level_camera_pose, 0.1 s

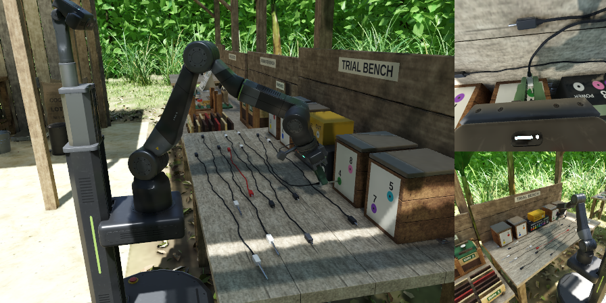R 297 454 1092, 42 90 8, -17 0 98, 12. Base. Camera 512, -1 30 95, 100 3 0
R574613523542590508483500598012 B500500500

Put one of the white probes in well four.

R580613524542590508483500599000
